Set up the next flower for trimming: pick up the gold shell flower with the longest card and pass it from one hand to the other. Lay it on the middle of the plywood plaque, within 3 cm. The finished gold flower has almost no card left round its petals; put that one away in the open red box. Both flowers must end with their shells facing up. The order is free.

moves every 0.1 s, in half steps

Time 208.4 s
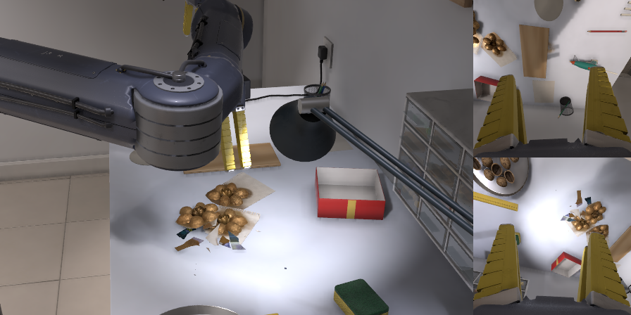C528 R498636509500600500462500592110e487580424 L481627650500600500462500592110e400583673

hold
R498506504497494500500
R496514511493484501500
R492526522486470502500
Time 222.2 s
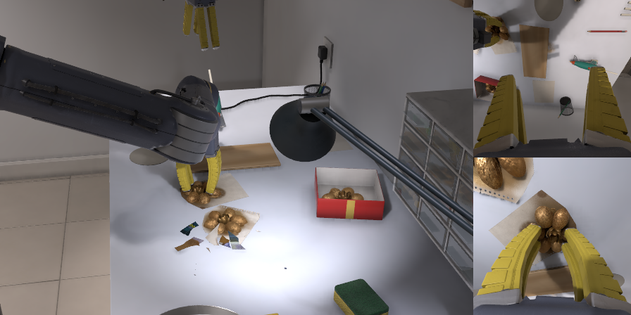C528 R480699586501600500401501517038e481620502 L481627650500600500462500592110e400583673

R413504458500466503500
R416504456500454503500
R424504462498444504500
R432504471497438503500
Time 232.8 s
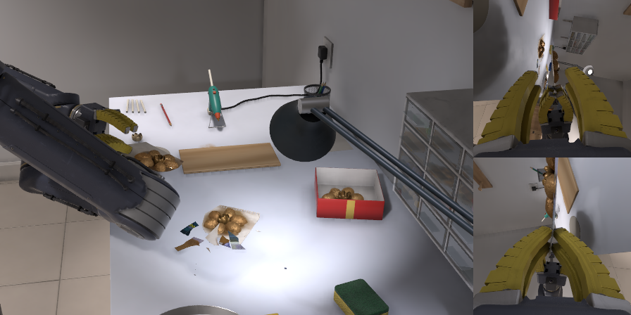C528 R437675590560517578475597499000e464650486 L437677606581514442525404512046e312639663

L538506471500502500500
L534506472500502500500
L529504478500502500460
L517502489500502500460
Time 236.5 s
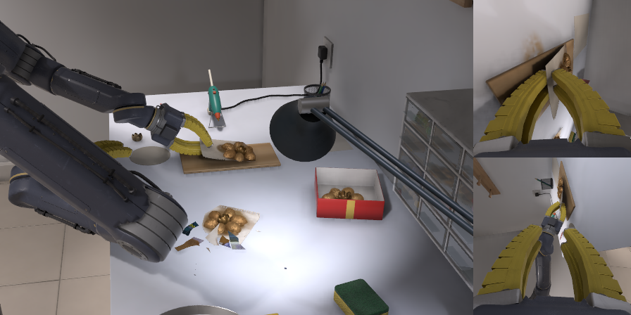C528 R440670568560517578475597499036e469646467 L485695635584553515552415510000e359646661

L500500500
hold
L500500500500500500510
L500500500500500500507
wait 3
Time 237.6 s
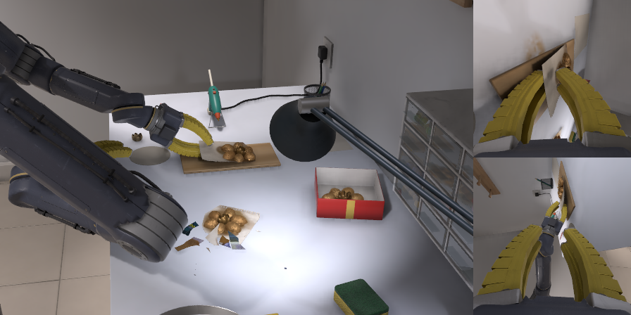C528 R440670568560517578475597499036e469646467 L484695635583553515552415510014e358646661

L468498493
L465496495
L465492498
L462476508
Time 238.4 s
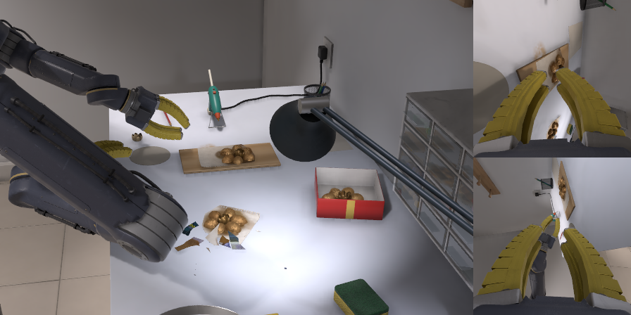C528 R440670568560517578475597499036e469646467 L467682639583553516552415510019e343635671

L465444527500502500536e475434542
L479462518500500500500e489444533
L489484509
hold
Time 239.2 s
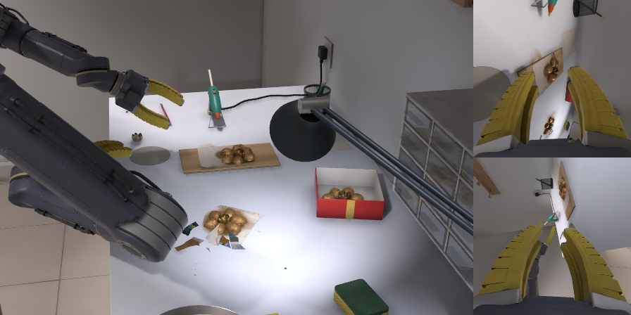C528 R440670568560517578475597499036e469646467 L462673643583553515552415510056e340625677

hold
hold
hold
hold
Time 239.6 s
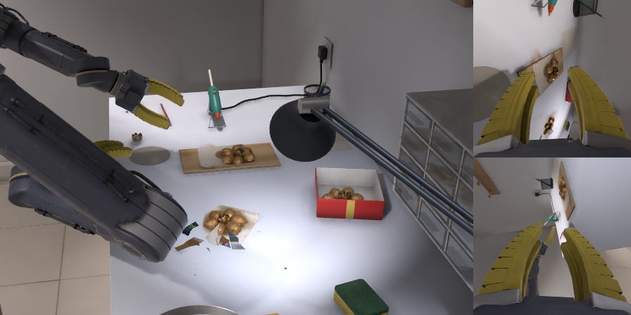C528 R439670568560517578475597499036e469646467 L462673643583553515552415510056e340625677

done
